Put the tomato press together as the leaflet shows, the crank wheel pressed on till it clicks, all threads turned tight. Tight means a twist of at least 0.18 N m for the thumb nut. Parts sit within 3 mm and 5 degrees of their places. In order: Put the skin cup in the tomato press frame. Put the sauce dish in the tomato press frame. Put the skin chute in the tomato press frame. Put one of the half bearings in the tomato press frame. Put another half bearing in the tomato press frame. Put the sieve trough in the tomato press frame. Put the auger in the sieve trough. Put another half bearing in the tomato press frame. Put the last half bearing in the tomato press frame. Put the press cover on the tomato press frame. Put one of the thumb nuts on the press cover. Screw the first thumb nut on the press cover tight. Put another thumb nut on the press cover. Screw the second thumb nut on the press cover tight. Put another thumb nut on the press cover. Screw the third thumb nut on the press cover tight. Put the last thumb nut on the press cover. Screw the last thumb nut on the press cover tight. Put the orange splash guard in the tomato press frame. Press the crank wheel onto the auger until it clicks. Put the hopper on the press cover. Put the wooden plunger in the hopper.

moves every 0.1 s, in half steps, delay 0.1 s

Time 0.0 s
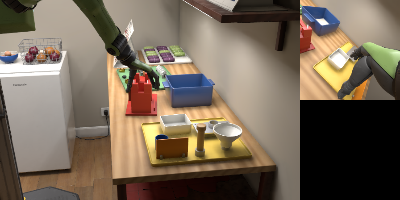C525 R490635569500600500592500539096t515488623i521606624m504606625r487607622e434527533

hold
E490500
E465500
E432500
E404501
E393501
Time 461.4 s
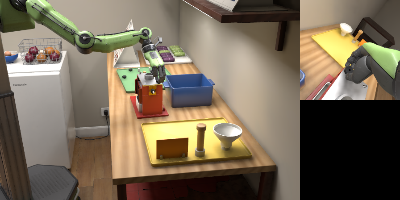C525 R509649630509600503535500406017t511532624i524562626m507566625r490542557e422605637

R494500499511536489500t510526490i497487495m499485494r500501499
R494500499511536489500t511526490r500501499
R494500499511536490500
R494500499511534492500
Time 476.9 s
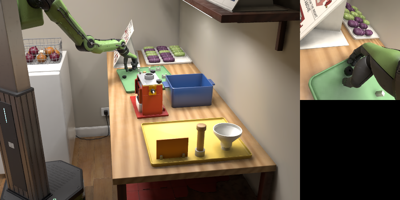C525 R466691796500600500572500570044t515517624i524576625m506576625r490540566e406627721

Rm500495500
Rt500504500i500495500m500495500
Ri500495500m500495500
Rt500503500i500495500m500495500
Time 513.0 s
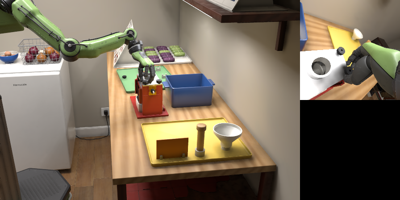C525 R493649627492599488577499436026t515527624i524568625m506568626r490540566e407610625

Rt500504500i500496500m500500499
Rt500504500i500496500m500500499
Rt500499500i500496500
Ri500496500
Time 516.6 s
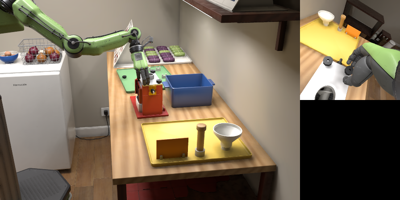C525 R493649627513599511513509401036t515521624i524572625m506572625r490540564e411607629

R500498502493472505500
R500500502491466507500
R502500502489464508500
R502500502489464508500
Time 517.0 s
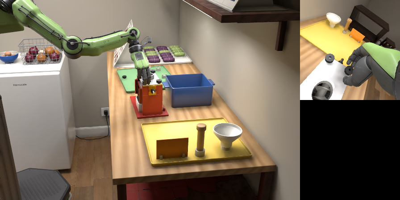C525 R493649627507599508532505405036t515521624i524572625m506572625r490540566e409608627

R500500502489466510500
R501498504489466510500
R503500504489466510500
R503500504489466510500
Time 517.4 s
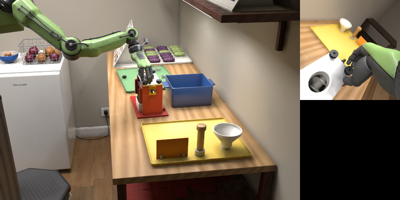C525 R493649627498600499557500418036t515521624i524572625m506572625r490540566e408609626

R500500502487468510500
R500500502487468510500
R501500504489470508500
R501500504493482505500
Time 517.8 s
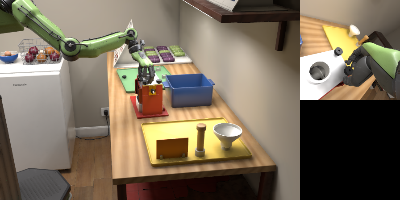C525 R493649627492599490573499432036t515521624i524572625m506572625r490540566e407610625

R500500502
R500500500500500500500
hold
Rt500504500i500496500m500496500
hold
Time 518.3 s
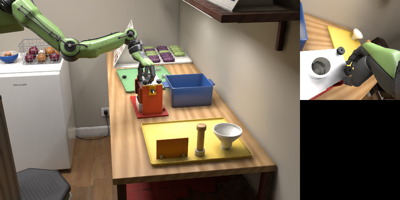C525 R493649627492599488577499436035t515521624i524572625m506572625r490540566e407610625

Ri500496500
Rt500503500i500496500m500496500
Rt500503500i500496500
Rt500503500i500496500m500496500
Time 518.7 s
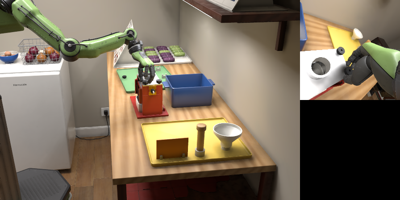C525 R493649627492599488577499436024t515527624i524565625m506566625r490540566e407610625

Rt500503500i500496500m500501500
Rt500503500i500496500
Rt500503500i499500500
Rt500504500i500501500
Rt500504499i499496499m500498500
Rt501509498i499492498m500495499r500500497
R500500500502502500500t501510497i499491498m500494498
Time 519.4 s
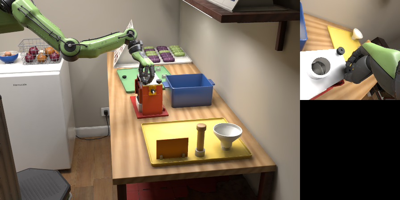C525 R493649627492599488576499436019t515531624i523563625m507566625r490540564e407610625

R500500500505514495500t501512496i499491497m499494497r500500497
R498498498511526492500t501515495i499491497m499494497r500500497
R498498498513532490500t502516495i499491497m499493498
R498498498513534490500t503517495i498490497m500492498r500500497
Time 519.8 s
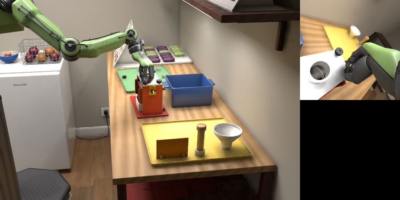C525 R493649627495600495566499425017t513531624i524561625m506566624r490540561e408609625

R496498499513534490500t504519494i498490497m500490497r500501497
R496498499513534490500t506522492i498489496m500489496
R495500497511536490500t507524491i498488495m499487495r500501497
R495500497511536490500t509524491i498488496r500501498
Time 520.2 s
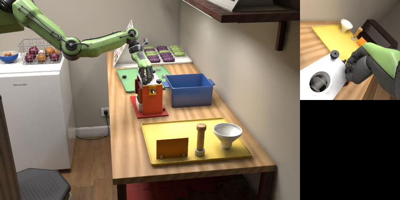C525 R493649627503600504545502411016t510532623i524559625m507567625r490541558e409609626

R494498499511536492500i497489496
R494498499511536492500t511525490r500501499
R494500499511536492500
R494500499509534494500
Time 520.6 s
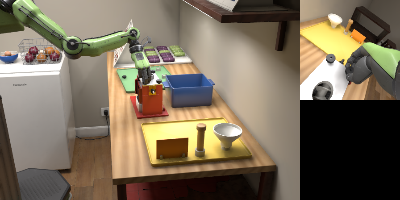C525 R493649627511599510522507403016t509532623i524559625m506567624r490543556e410608628

R496498499506522497500t513524491m499486495
hold
Rt515524491
hold
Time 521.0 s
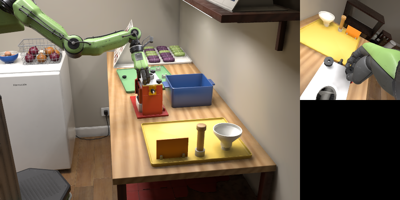C525 R493649627514598511513509401016t509532623i524559625m506567624r490543556e411607629

Rt511517494i498492497m500490497
Rt503505499i499498499m500497499
Rt499499500i500501500m500501500
Rt500498500i500502500m500502500
R496500501t500497500i500504500m500503500
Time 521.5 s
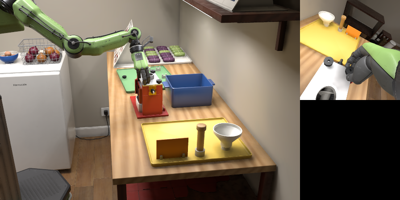C525 R493649627514598511513509401020t508530623i525561625m506569625r490543556e411607629

R496500501t501495500i500505500m500504500
Rt503492501i500511500m500507501r500498505
Rt505494501i499511500m500505501r500497506
Ri499508500m500501501r500498508
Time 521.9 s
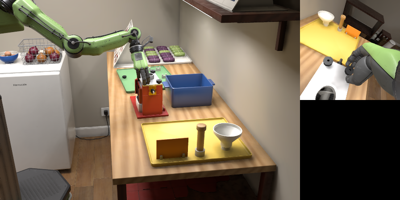C525 R493649627514598511512509401035t511523624i525571625m506575625r490541560e411607629

Rt503499500i499501500m500497500
R500500500498496502500t502499500r500500504
R500498502496484503500
R500498502493472505500
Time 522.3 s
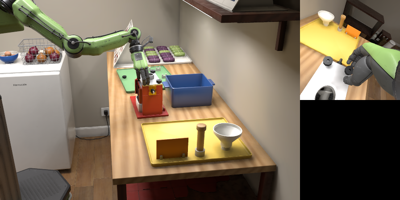C525 R493649627512599510517508402035t515522624i524572625m506572625r490540565e410607629

R500500502491466508500
R502500502489464508500
R502500502489464508500
R502500502489466510500
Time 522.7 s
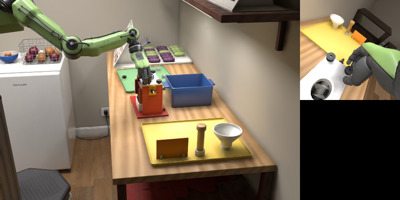C525 R493649627505600506538503408035t515522624i524572625m506572625r490540566e409609626

R503498504489466510500
R501498504489466510500
R501500504489468510500
R500500502487468510500
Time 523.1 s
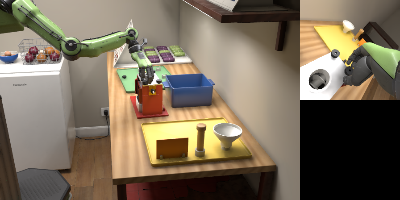C525 R493649627497600498560500420035t515522624i524572625m506572625r490540566e408609626

R501500504487466510500
R501500504489470508500
R502500502493482505500
hold
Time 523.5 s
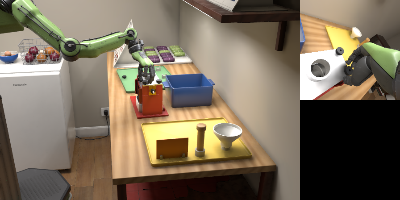C525 R493649627492599489576499435035t515522624i524572625m506572625r490540566e407610625

hold
Rm500499500
R498500502t500505500i500495500m500495500
hold
Ri500495500m500495500
